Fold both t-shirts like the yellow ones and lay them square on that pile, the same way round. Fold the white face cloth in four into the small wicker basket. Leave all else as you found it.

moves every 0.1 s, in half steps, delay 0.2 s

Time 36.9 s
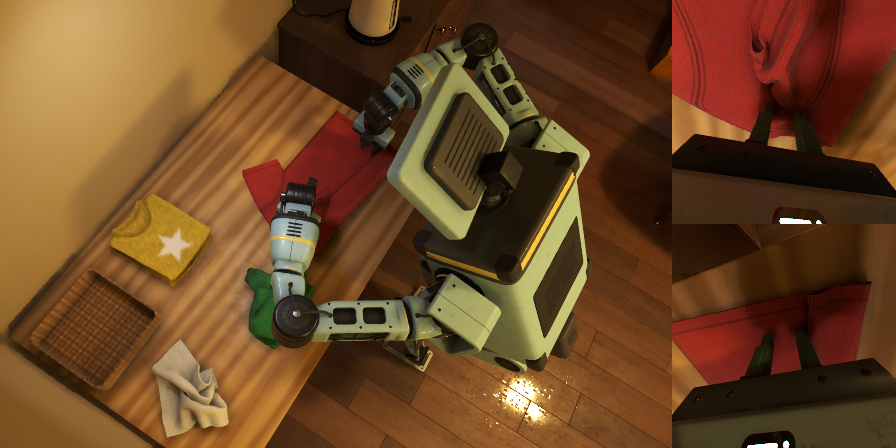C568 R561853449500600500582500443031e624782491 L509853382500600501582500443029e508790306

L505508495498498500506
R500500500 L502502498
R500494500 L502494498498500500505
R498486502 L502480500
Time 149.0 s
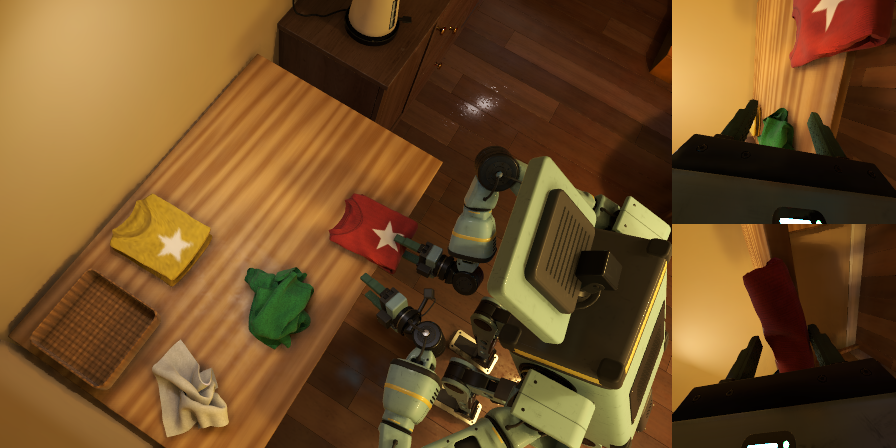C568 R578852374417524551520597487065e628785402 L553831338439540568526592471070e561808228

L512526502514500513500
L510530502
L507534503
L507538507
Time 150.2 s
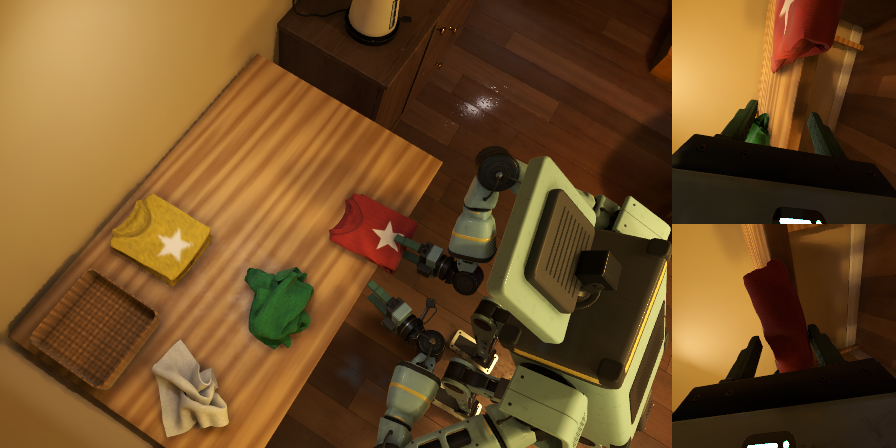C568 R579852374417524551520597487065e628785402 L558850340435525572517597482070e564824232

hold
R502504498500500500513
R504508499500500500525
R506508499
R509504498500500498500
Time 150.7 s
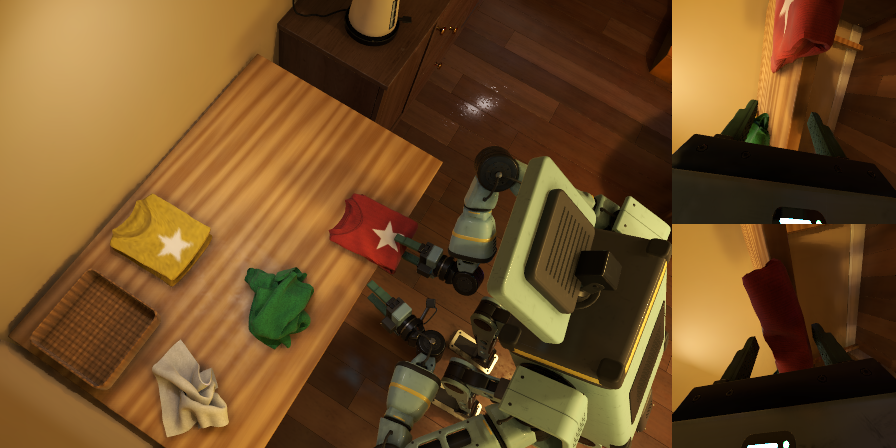C568 R579853374417524551520597487082e628785402 L558850340435525572517597482070e564824232

R515502495497500495500e499488494
R522500494494500491500e501474494
R526498493494500489500e501468494
R532496492494500487500e505472497 L500502500
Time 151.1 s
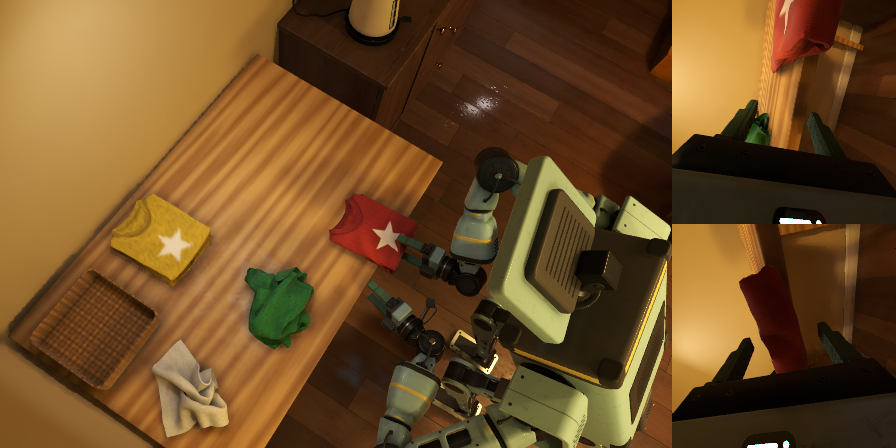C568 R581853373418527550523596486090e628785401 L558850340435525572517597482070e564824232

R534494492492500488500
R533492496492500488500
R528490501492502488500
R523488506494500489500
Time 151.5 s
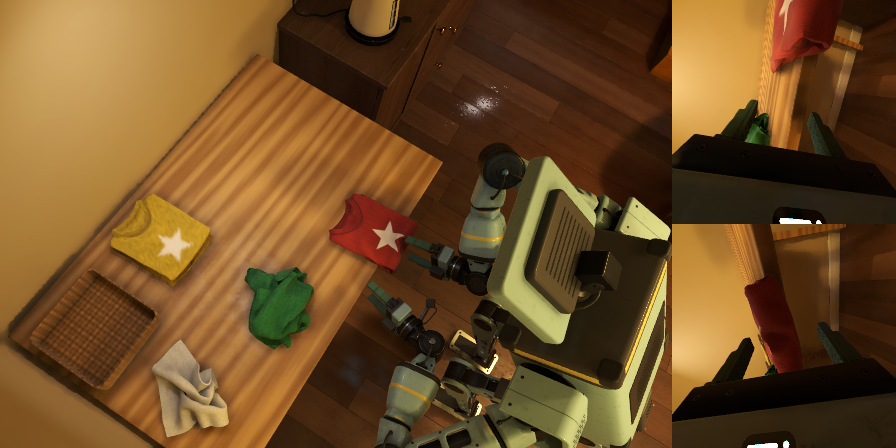C568 R588852372420537548531593481090e629780401 L558850340435525572517597482070e564824232

R516488513494500489500
R513486517496500491500
R514482521495500493500
R516478523495500493500
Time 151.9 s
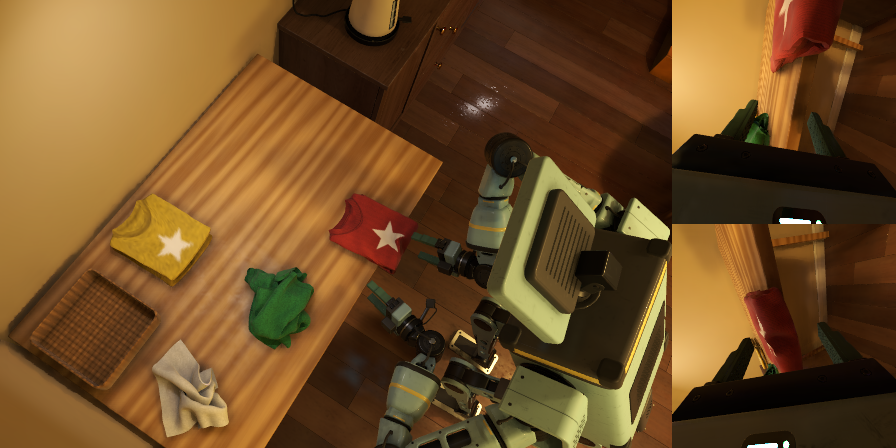C568 R593850373424546546539589476090e632775406 L558850340435525572517597482070e564824232

R515474527495500493500e536480544
R514472531495500493500e544478549
R515470538495500493500
R515466539497500493500
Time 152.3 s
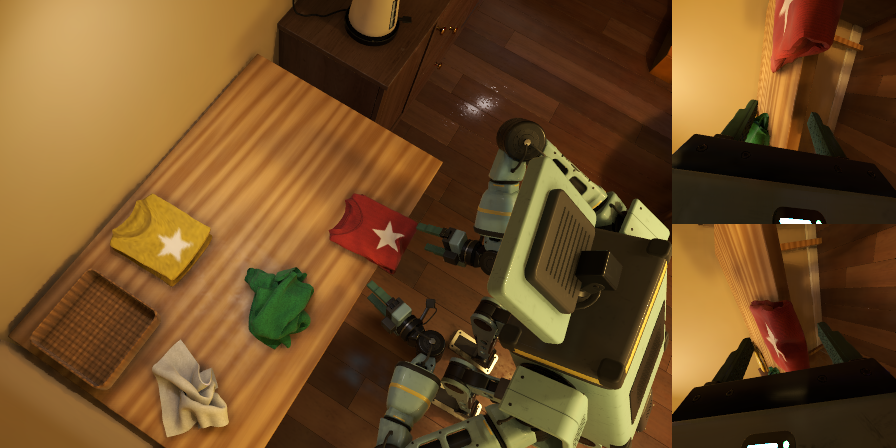C568 R596845379426551544544586473090e639770414 L558850340435525572517597482070e564824231

R516462542497500493500e566486561 L500498500502498502500
R518460544495500493500e579508578
R515458552495502493500e585520577 L500500500500500500500
R510456555496502491500e591512568
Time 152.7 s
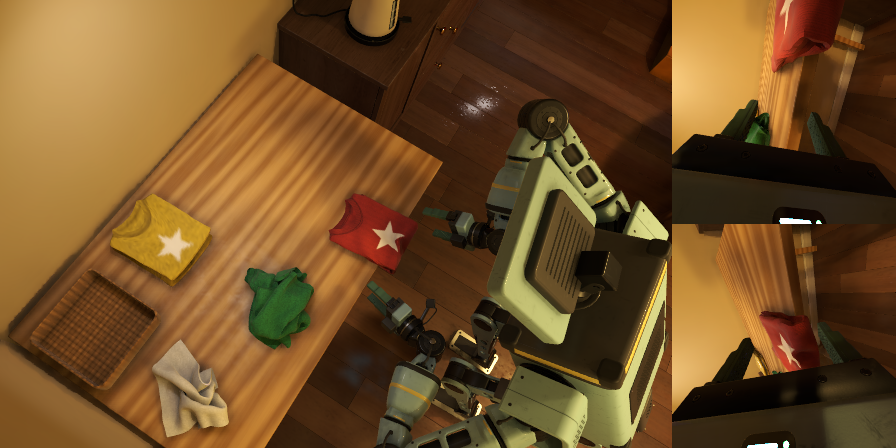C568 R600837387429556543548583471090e652765426 L558850340434524571516597482070e564824232

R509454557496500491500e597510559 L500500500
R513448561495500493500e602512552
R516448566495500495500e603524546
R511446569497500495500e596530539
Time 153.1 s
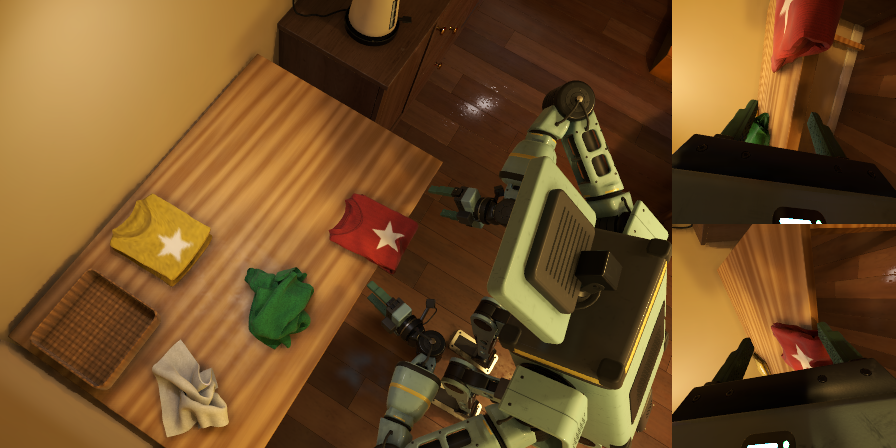C568 R603827400433562541553579468090e672768440 L558850340435524572516597482070e564824232

R508444575497500493500e588532529
R505446570495500493500e572530520
R504466544e539522509
R501488516
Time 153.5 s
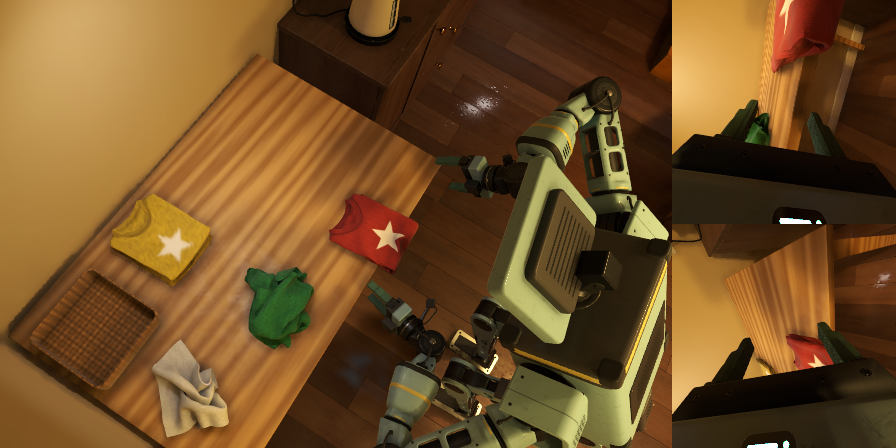C568 R606815415436566539556575466090e693774448 L558850340435524572516597482070e564824232

hold
hold
hold
R500502498
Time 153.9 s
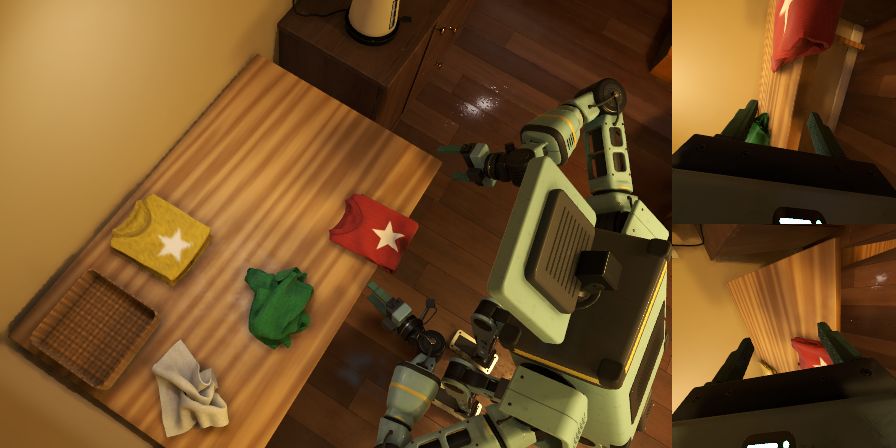C568 R606812419437567539557574465090e699776449 L558850340434524572516597482070e564824232

R500506492496498499500
R499510484488496498500
R501516474482494497500
R500520465478494498500
R502524456472494497500
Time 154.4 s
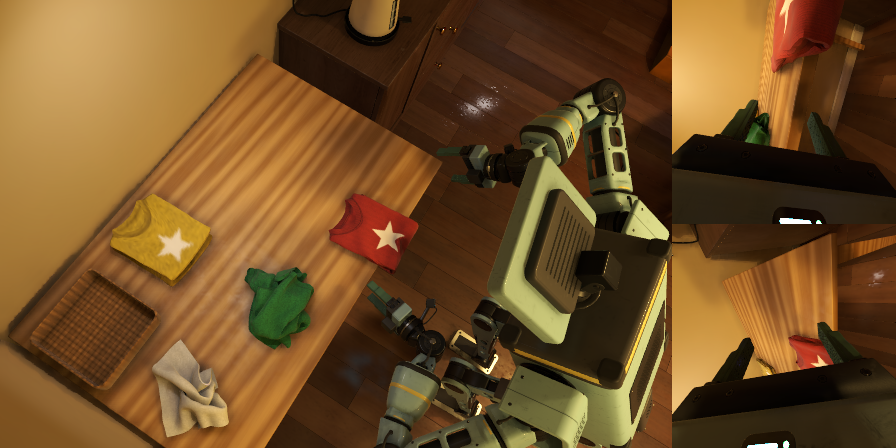C568 R606813417437569535558572463090e698777450 L558850340434524572516597482070e564824232

R504524446464492495500e502508500
R508524436458492494500e504508501
R510520429452492493500e506512503
R511514421446492494500e507516503
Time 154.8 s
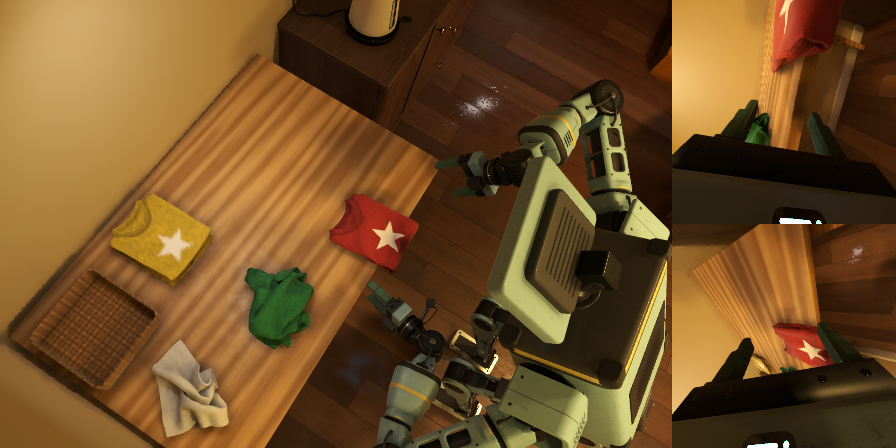C568 R606818407437576517562562452090e699779450 L558850340434524572516597482070e564824232

R512504415442494493500
R515494409436496492500
R513480409430498493500
R513464413426502492500e511522504
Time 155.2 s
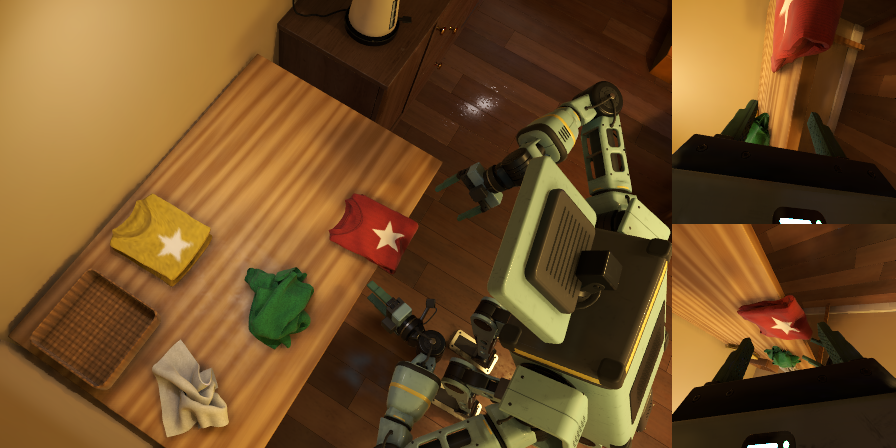C568 R608821390440578483567537436090e699782451 L558850340434524572516597482070e564824232

R510448418421506489500e512518502
R506434428417510488500e511518504
R498422445415512488500e510524502
R491412464415516488500e510528502
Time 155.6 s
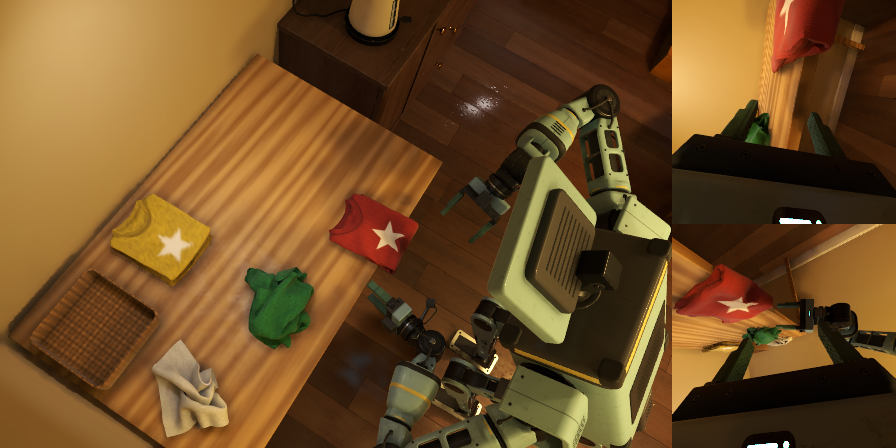C568 R611814372444562445567494426090e701787451 L558850340434524572516597482070e564824232

R483408484413522485500e514526503
R475408503413524485500e514520503
R466412520415526486500
R458424537421530487500
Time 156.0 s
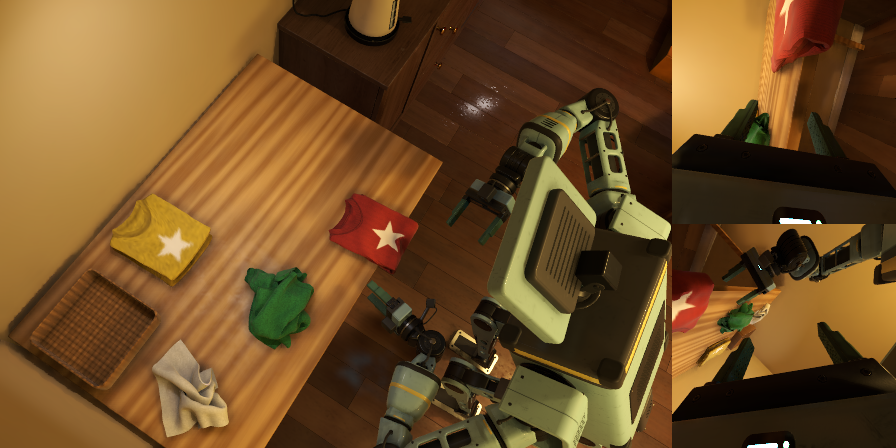C568 R609796363439524424555444438090e703791452 L558850340434524572516597482070e564824232

R454438548429532488500
R453458556441534491500e492514500
R451480562449538488500e488516500
R453502564458540484500e486512499
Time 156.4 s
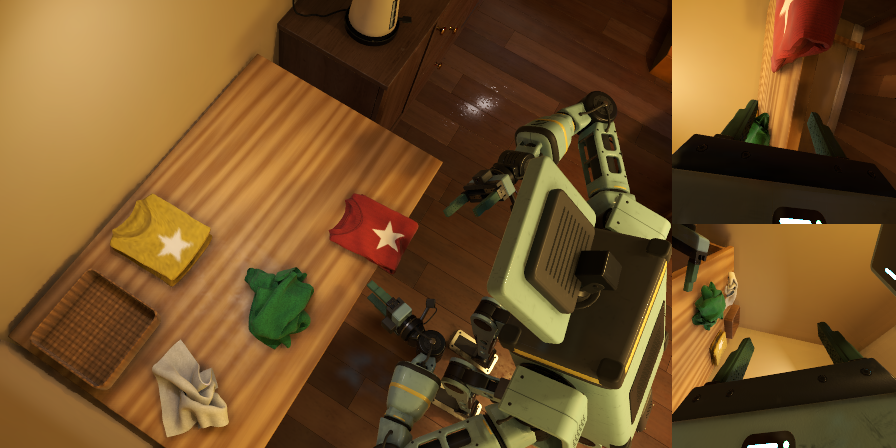C568 R601780370425487435539412472090e704795452 L558850340434524572516597482070e564824232

R455518565465542479500e480510498
R461536566470542476500e482506499
R468554563475540471500e484508499
R476566561480538468500e486508499
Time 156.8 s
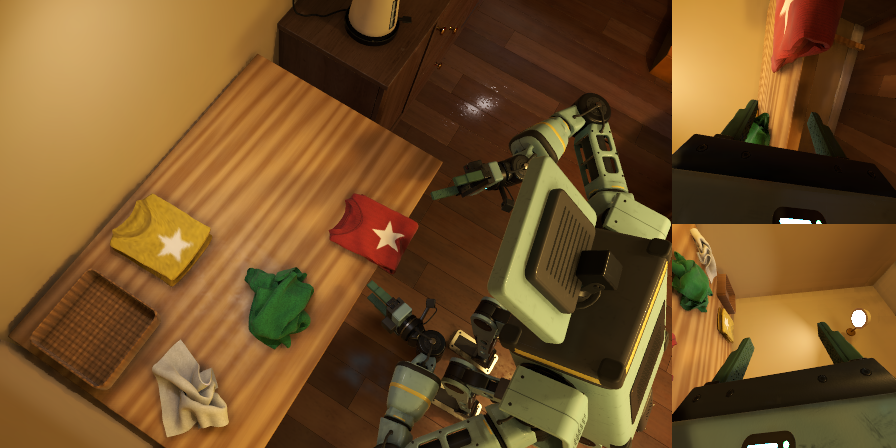C568 R591778384408480466524403494090e701797452 L558850340434524572516597482070e564824232

R486574554484536464500e484508499
R497580548489534463500e486506499
R504580542493530462500e484506497
R511578537495528462500e484506497
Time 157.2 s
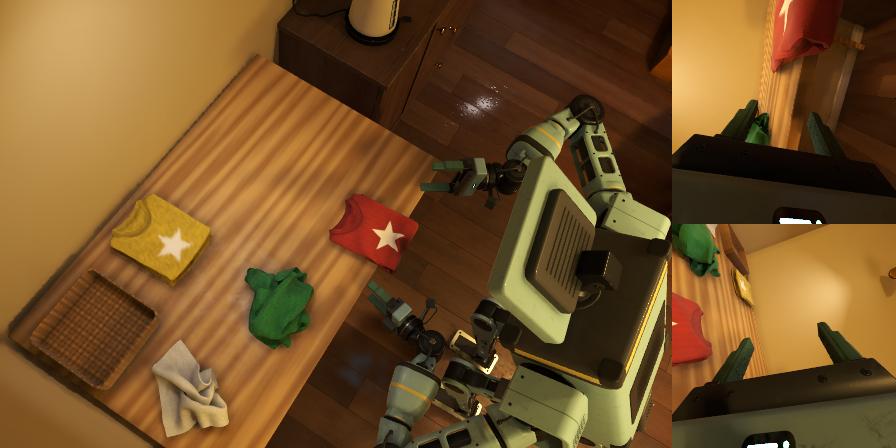C568 R586792397400499496501400507090e698799452 L558850340435524572516597482070e564824232

R519576530497524463500e486504497
R524572523499520463500e486504497
R525564519500516465500e486504497
R526554515502514470500e490504500
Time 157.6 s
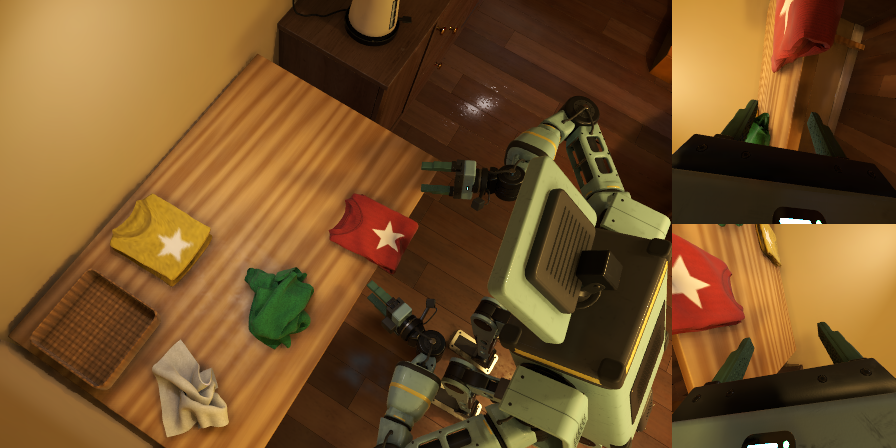C568 R588809405405527515475404515090e695800451 L558850340434524572516597482070e564824232

R526546513501512474500
R523538508502508478500
R519530506501506482500
R515522505500504488500
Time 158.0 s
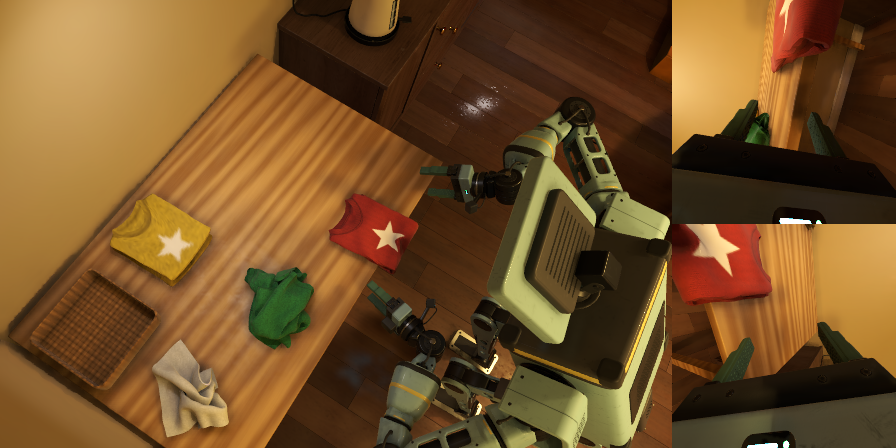C568 R594822409416547525456412518090e693801451 L558850340434524572516597482070e564824232

R509514504502502492500
R504506501501502496500
hold
hold
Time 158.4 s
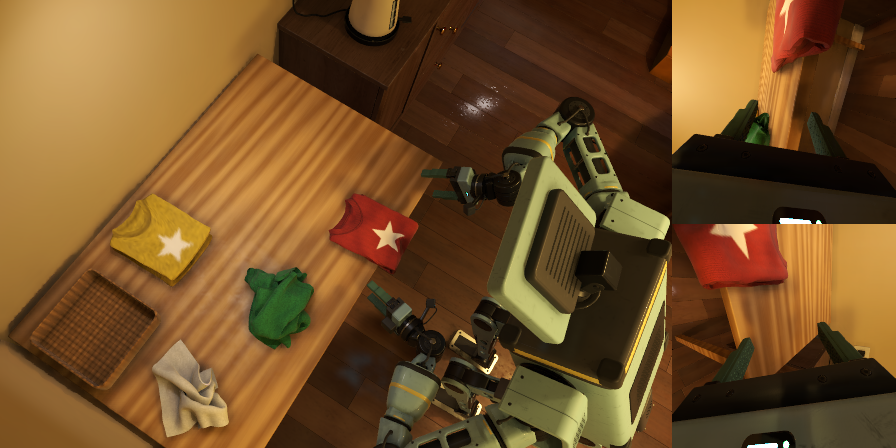C568 R597827410422555528448417519090e693801451 L558850340434524572516597482070e564824232

hold
hold
R503516496501498504500 L500504500500498500503
R505532493504496511500 L500508500500498500506
R506538491504494513500 L502508502502498500500
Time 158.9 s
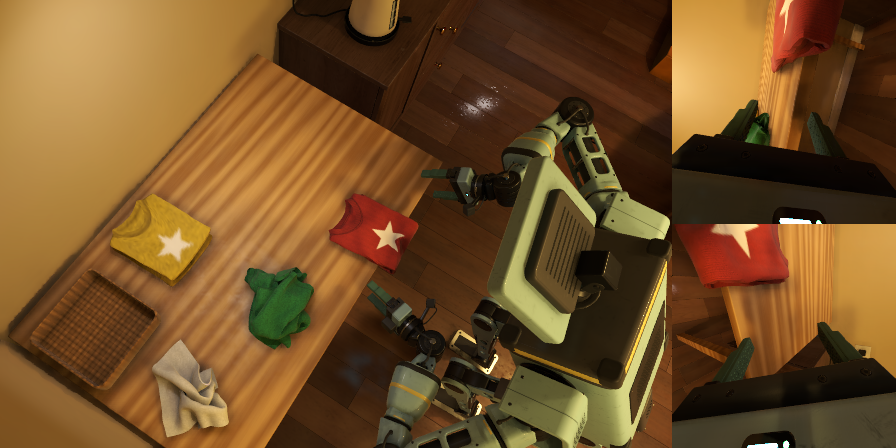C568 R597827410422556529448417519090e692801451 L558850340434524572516597482070e564824232

R506538489504494513500 L501508504502496502503
R504536491506496513500 L503508505
R502534490503496515500 L503508507502498500504
R502532492503494515500 L503506507502496500500
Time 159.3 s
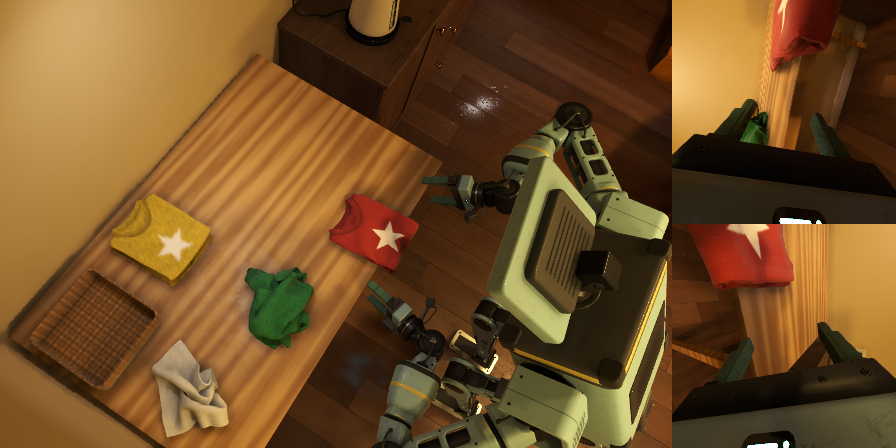C568 R598834408417548527454412515090e695808451 L558852340433523570516597483079e564826233

R502532492504494513500 L504506509502496500503
R497534493504496511500 L504504509
R495534493504496511500 L504504509500498502504
R495534493502494513500 L506502509500496502500
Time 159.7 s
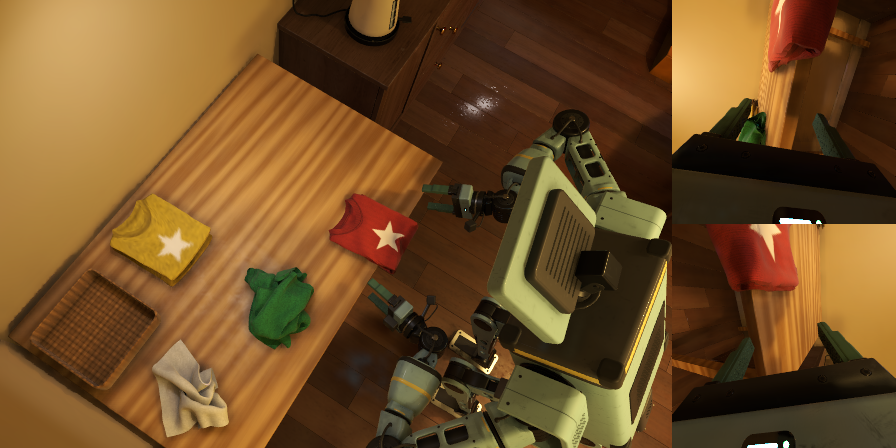C568 R598841406411538526463408511090e698815450 L559853342431522569516598485086e564829236

R497536495502494513500 L506502511
R497534493502494511500 L508500514502498500500
R498528491502494511500 L509500516
R496520491504494511500 L514500523e494508531
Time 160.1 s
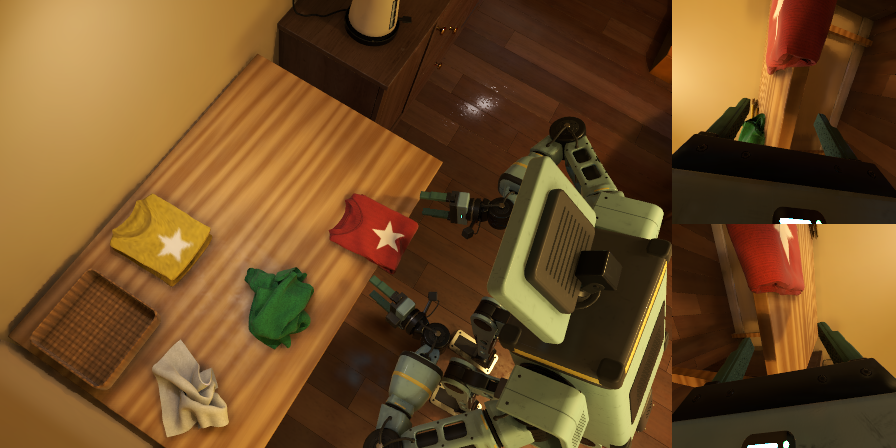C568 R597849405407530523471405508090e701821448 L560854344430521568515598485090e564831240

R494514491504496511500 L517500530e494508540
R490506486501498506500 L518500534
R488500479 L520500534
R481500472e463512493 L522500535
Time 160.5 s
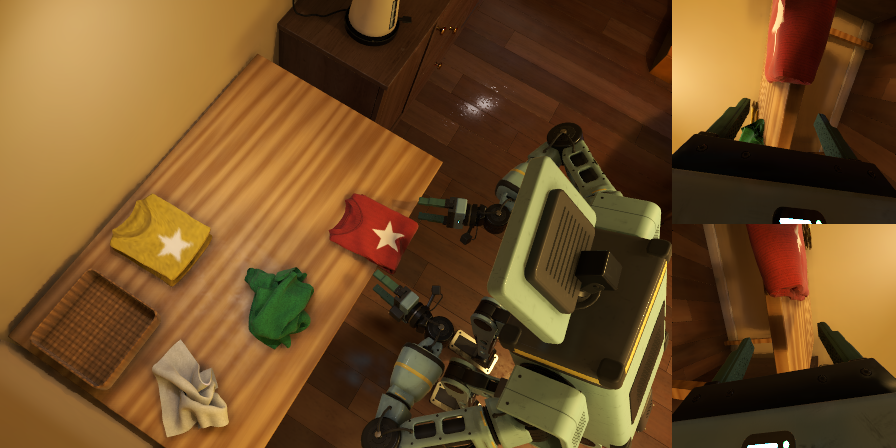C568 R596854403404522520479402504090e701826447 L563854349429521567515598486090e564834246

R476502465e453516489 L521500537
R473500460e450520484 L520500536
R473498458e451520480 L518500534
R477500461e455518481 L517498530
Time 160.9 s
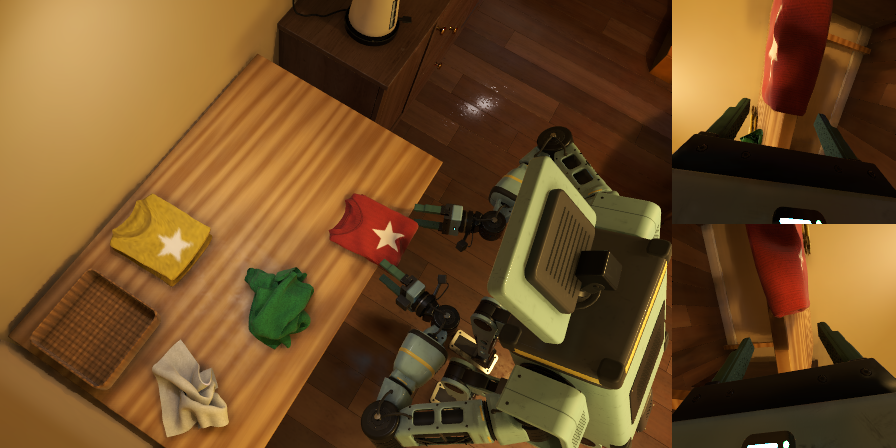C568 R592854397404521520479402504090e694829445 L568854357429521567515598486090e565837256

R478500465 L514498523
R483500474 L511500516
R489498482 L508500512
R495500493
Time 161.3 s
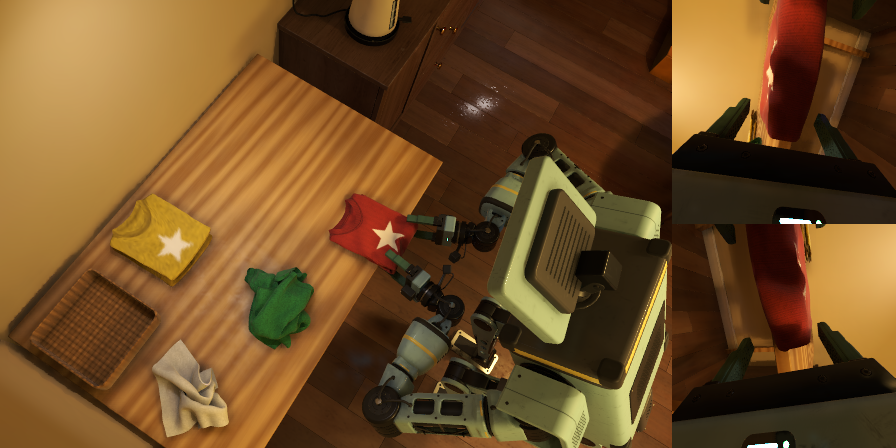C568 R587854389404521520479402504090e684833441 L571854363429521567515598486090e566840264

hold
hold
hold
hold
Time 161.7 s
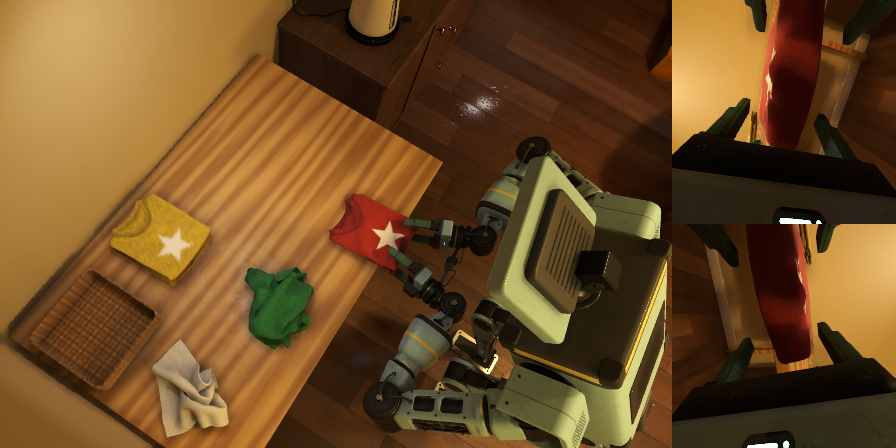C568 R585854387404521520479402505090e681835439 L572854365429521567515598486090e566840266

R500500500500500500489 L500500500500500500489
hold
R500498500
hold
hold
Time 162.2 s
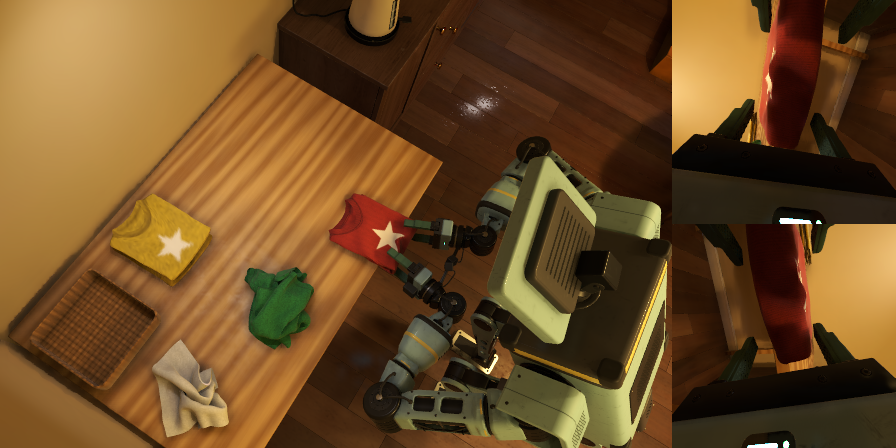C568 R585854387404521520479402505079e681835439 L572854365429521567515598486079e566840266

R500500500500500500489 L500500502500500500488
L500498502
hold
hold
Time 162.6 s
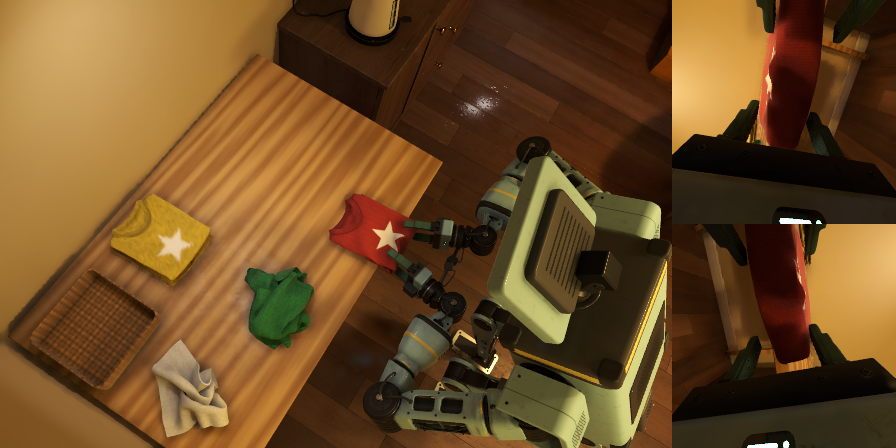C568 R585853387404521520479402505068e681835439 L572854365429521567515598486067e566840266

R500500500500500500489 L500500498500500500489
R498498500
L500498500
hold
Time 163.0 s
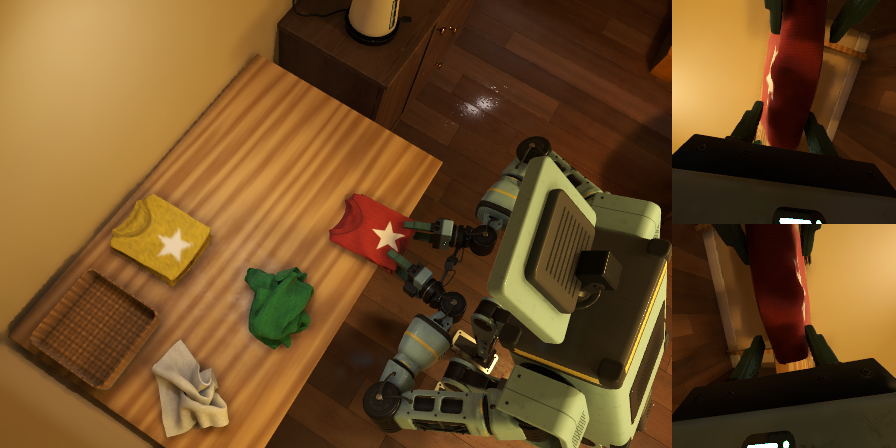C568 R585853387404521520479402505057e681835439 L572853365429521567515598486056e566840266

hold
R500500500500500500489 L500500500500500500489
hold
R500498500500500500488 L498500500500500500488
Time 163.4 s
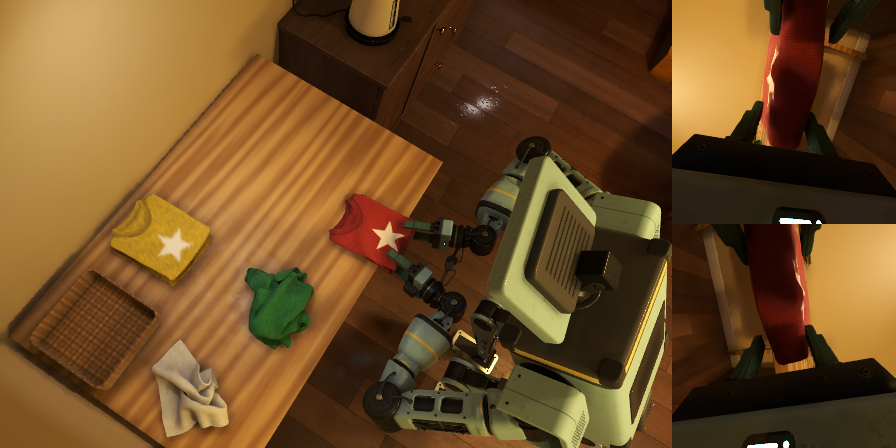C568 R585853387404521520479402505050e681834439 L572853365429521567515598486049e566840266

hold
L500498500
hold
hold
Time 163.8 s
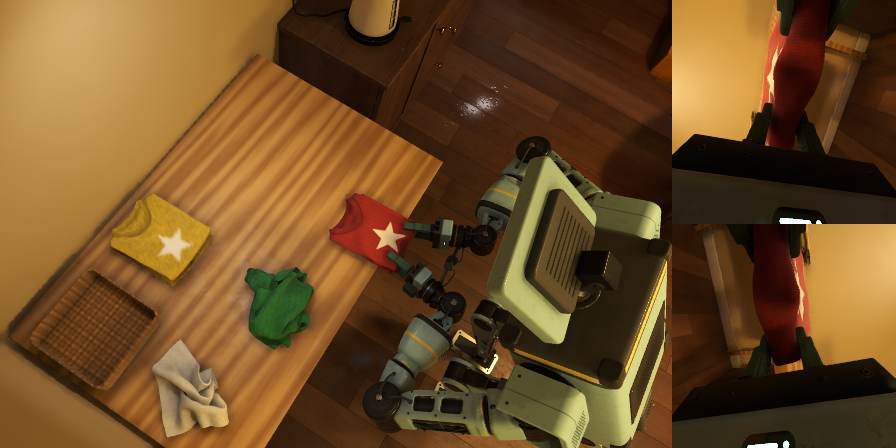C568 R585853387404521520480402504034e681834439 L572853365429521567515598486033e566840266

R500500500500500500490 L500500500500500500490
hold
R500498500500500500497 L500498500500500500497
hold
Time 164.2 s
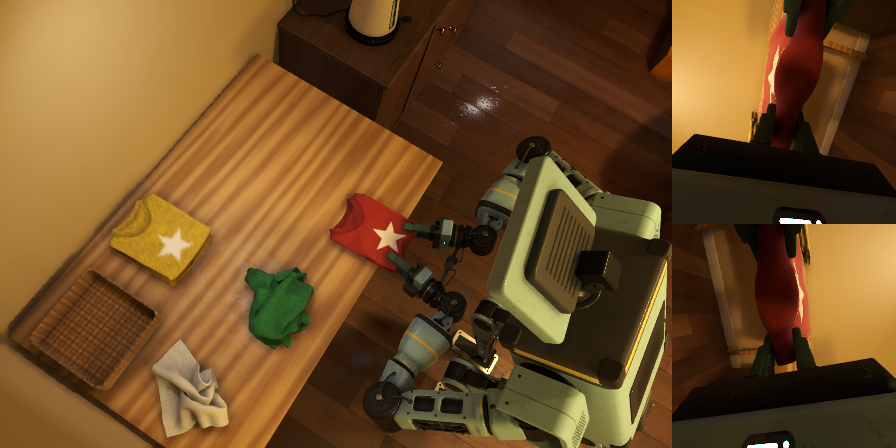C568 R585853387404521520480402504024e681834439 L572853365429521567515598486023e566840266

hold
R500500500500500500490 L500500500500500500490
hold
R498500502
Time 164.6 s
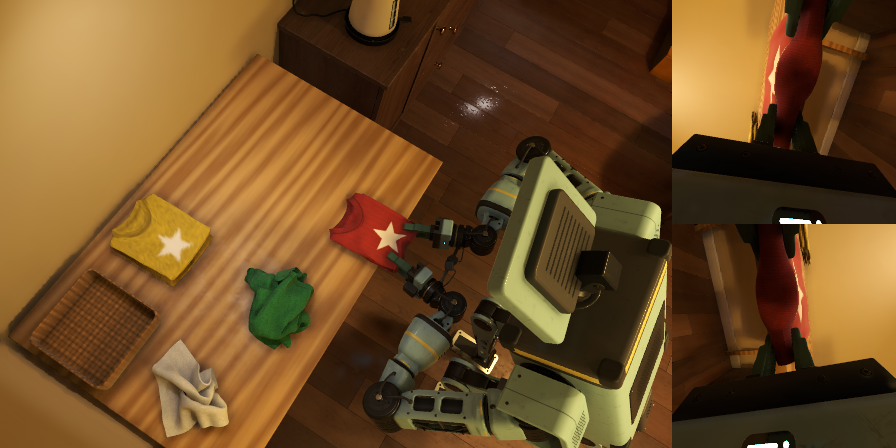C568 R585853387404521520480402504015e681834440 L572853365429521567515598486014e566840266

hold
R500500500
R500500500500500500494 L498500500500500500494
R500500500500500500494 L498498500500500500494
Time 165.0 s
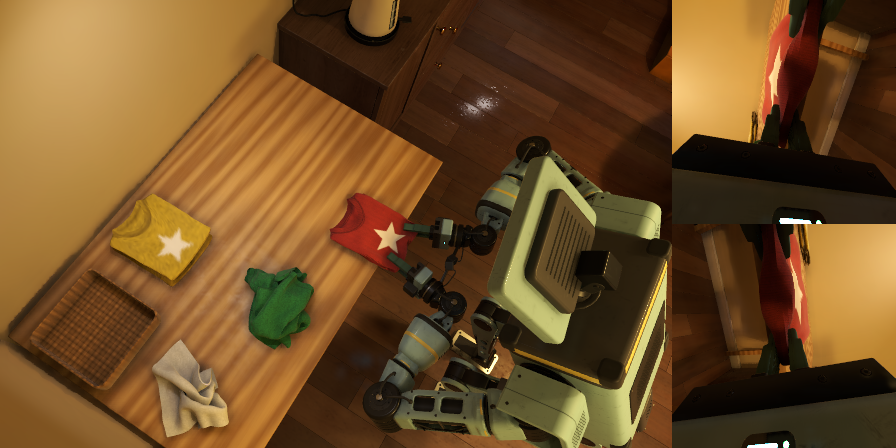C568 R585852387404521520480402504013e681834440 L572853365429521568515598486012e566840266

R500500500500500500495
R500500500500500500495
hold
hold
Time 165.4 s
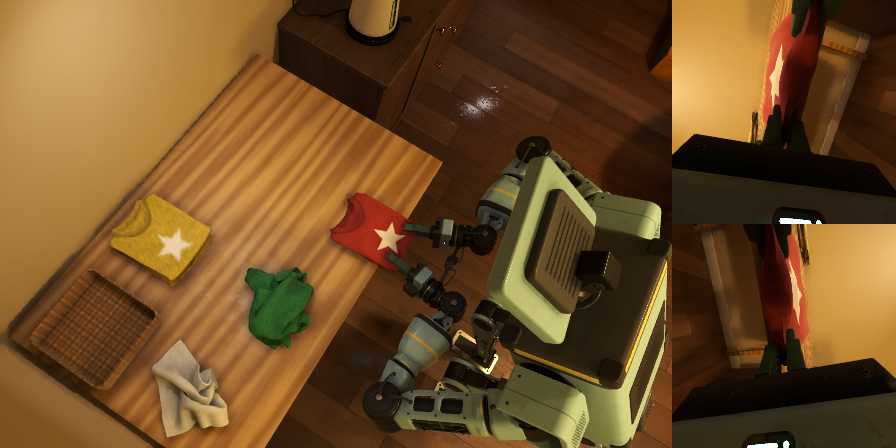C568 R585852387404520520480402504008e681834440 L572852365429521568515598486009e566840266

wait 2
R500498500 L500496502
R498484502499500496500 L498482502499500496500e491484506
R495466503498500491500 L496466501495500493500
R493456503496500491500 L493458503496500491500
R491458504496500491500e484464509 L493460505496500491500
R489458506495500493500e482462509 L491460504496500491500
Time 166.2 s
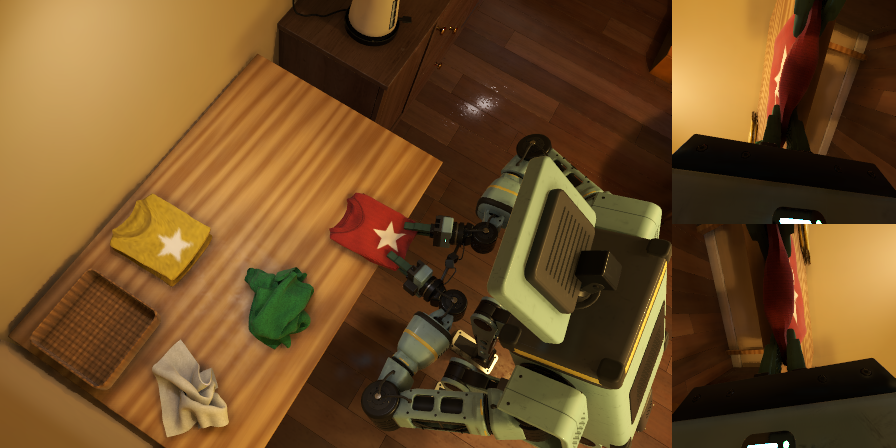C568 R584849387405524519477403505008e680832441 L571849365430523567517597484009e564837267

R489458506495500493500 L489460506496500491500
R487458506496500491500 L487460506496500491500
R486460508498500491500 L486460508495500493500
R484460509497500493500 L484462507495500493500
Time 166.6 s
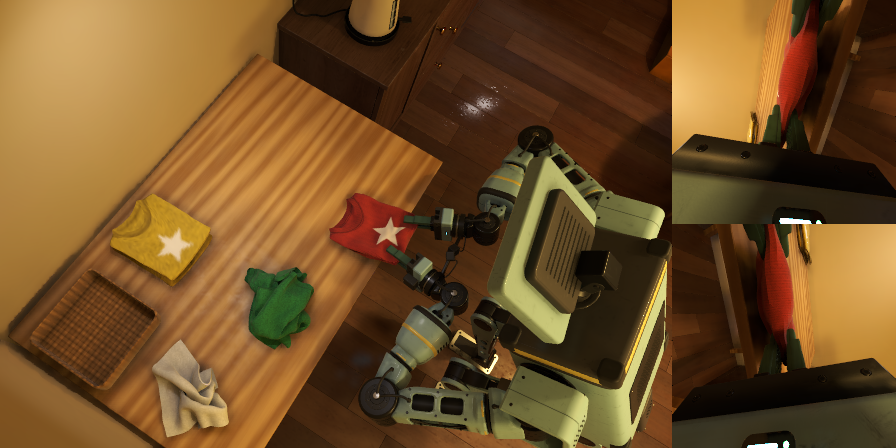C568 R582840388406530518471405509008e677824443 L569840366431530566524595481009e562832269

R482460509495502493500 L482462509495500493500e487466506
R478462510496502491500 L478462510495500493500
R475462514496500491500 L473462511498500491500
R473462513495500493500 L471464513498502491500
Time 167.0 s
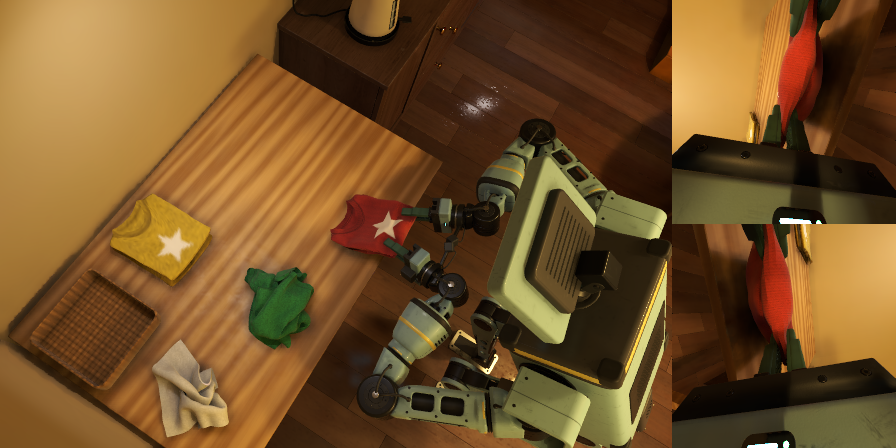C568 R579831390408536518466407512008e673817444 L566831368433536565529593478009e560826271

R469462514495502493500 L467464514495502493500
R466464516497502493500 L464464516495502493500
R466464516497502493500e480464496 L466464516497502493500
R466464516497502493500e482464497 L466466516497502493500
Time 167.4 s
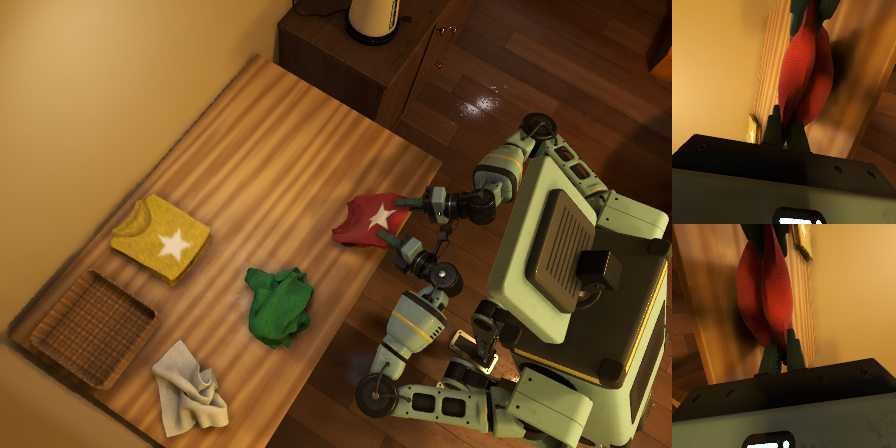C568 R573823393411542517460409515008e670811444 L560823371436542565534591475009e558819272

R466464516497502493500 L464464516497502493500
R467464514497502495500 L463466513495502493500
R467466512497500495500 L465466512
R467464512497502495500 L466466510497502495500
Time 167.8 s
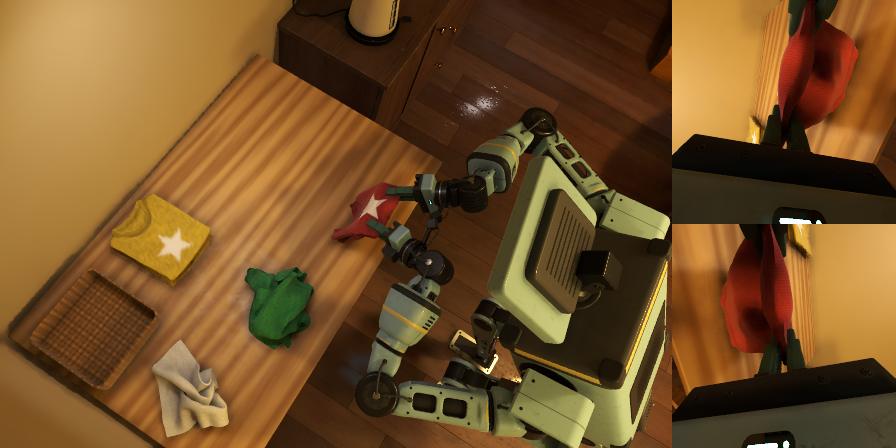C568 R566815397413547517456412517008e666803443 L552815374439546564538588473009e556814273

R468464510497502493500 L464464509497502493500
R466464508497502493500 L462464507497502495500
R464462505497504495500 L460464507497504495500
R463464503497504495500 L460466505497504495500
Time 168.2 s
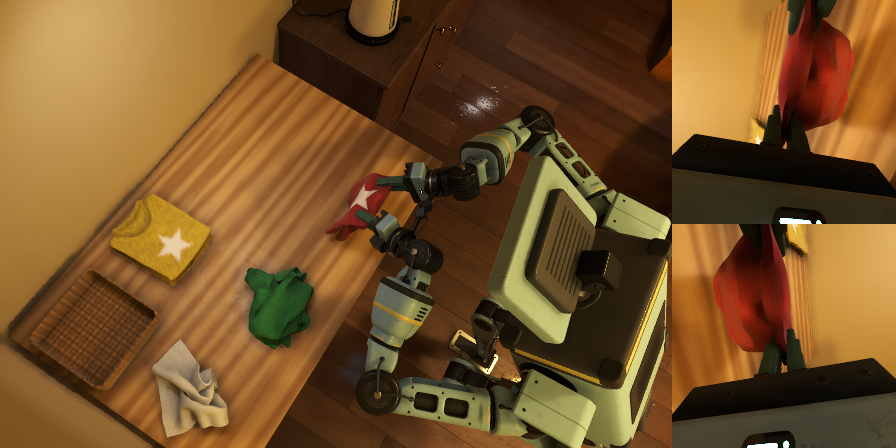C568 R559807399415551517453414520008e661798440 L545808377442551564542586470008e556808274

R461466503499504496500 L459468502499504496500
R463472501498504498500 L459474502498504498500e497474495
R464476499498504500500e472478476 L457478500498504498500e497476493
R462482497500506500500 L458482498e499488496
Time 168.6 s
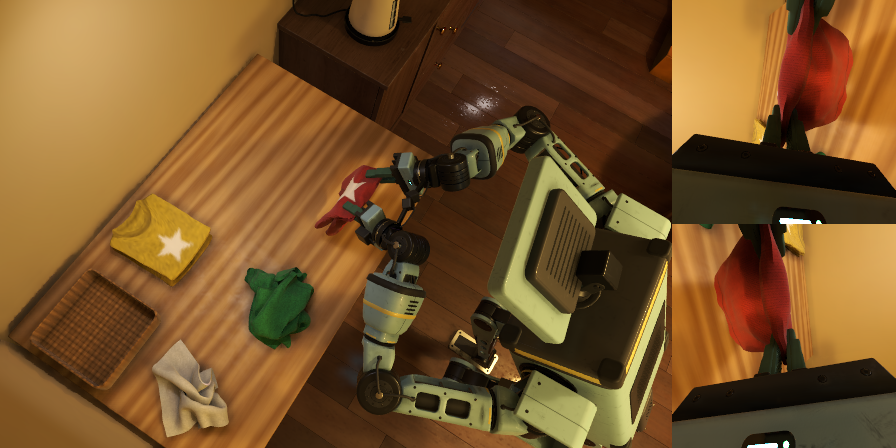C568 R550800400418554518450416523008e654793436 L536800378446554565544584467008e555803275

R462486497 L458486496500504500500
R463490493500504500500 L458490496
R461488492500504500500 L458490494500504500500
R461488489500504500500 L457490492500504500500
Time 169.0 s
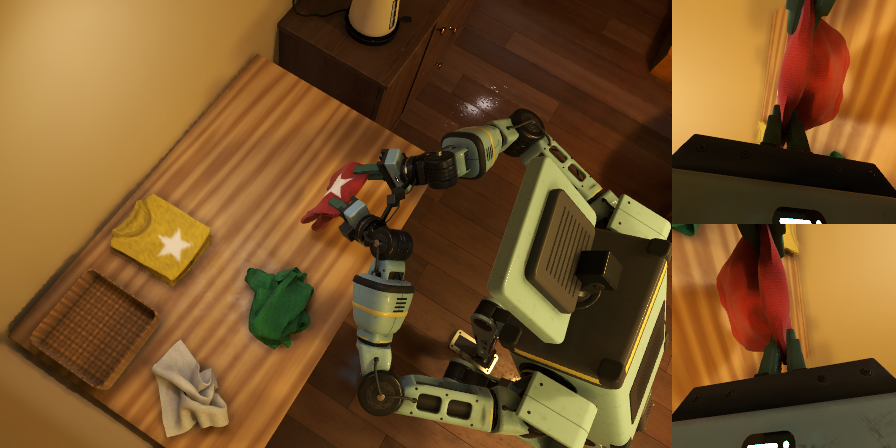C568 R542796400419555520450417525008e648789430 L527796378448555566543583465008e555800274

R460490486500504500500 L456490487500504500500
R458492486500506500500 L456492487500504500500
R458492484 L456492485500504500500
R461492482500504502500 L454494483500504500500
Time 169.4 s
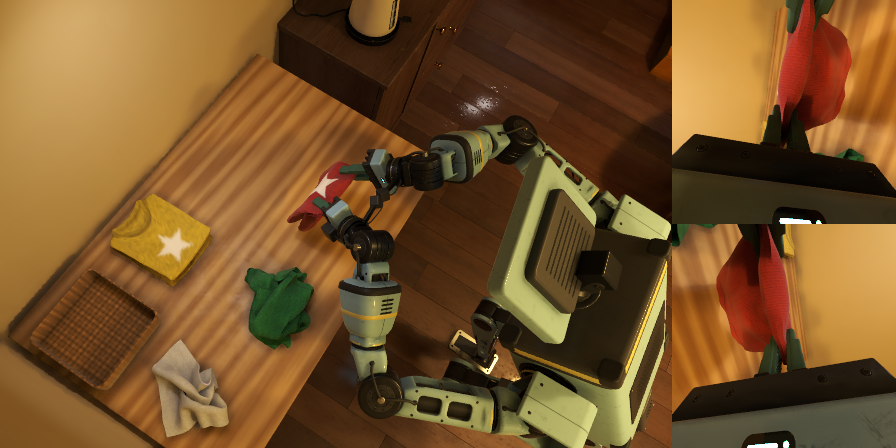C568 R533793398419555523451417527008e641787423 L517794377450555567542583464008e554799272

R459494480500506502500 L454496483500506500500
R457496478 L455498481
R461498478500504500500 L457498482500504500500
R476498487 L472500487
